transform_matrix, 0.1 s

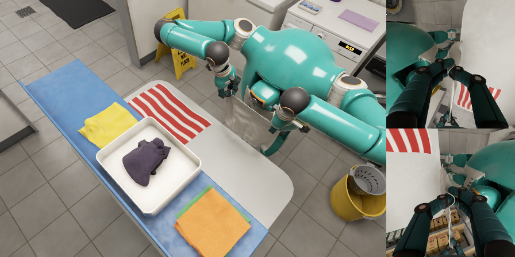R 285 -89 1106, -34 11 -94, -94 -4 33, 0, tips 0 -2 145, 12 4 147, -12 6 147. L 282 128 1104, -33 -9 -94, 95 -2 -32, 0, tips 0 0 145, 12 -1 146, -12 -5 148. Base. Camera 846 239 1809, -41 -37 -83, -70 72 2
right matrix: 0.005 -0.942 -0.335 0.285 -0.993 -0.043 0.106 -0.089 -0.115 0.332 -0.936 1.106; gripper: 0.000; thumb: 0.000 -0.002 0.145; index: 0.012 0.004 0.147; middle: -0.012 0.006 0.147
left matrix: -0.011 0.946 -0.325 0.282 0.995 -0.020 -0.093 0.128 -0.094 -0.325 -0.941 1.104; gripper: 0.000; thumb: 0.000 0.000 0.145; index: 0.012 -0.001 0.146; middle: -0.012 -0.005 0.148
base: 0.000 0.000 0.000

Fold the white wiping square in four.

right matrix: 0.000 -0.924 -0.382 0.264 -0.994 -0.041 0.101 -0.089 -0.109 0.380 -0.919 1.103; thumb: 0.000 0.029 0.123; index: 0.012 -0.023 0.131; middle: -0.012 -0.021 0.132
left matrix: -0.006 0.930 -0.367 0.262 0.995 -0.029 -0.091 0.128 -0.095 -0.366 -0.926 1.101; thumb: 0.000 -0.028 0.124; index: 0.012 0.020 0.132; middle: -0.012 0.023 0.131
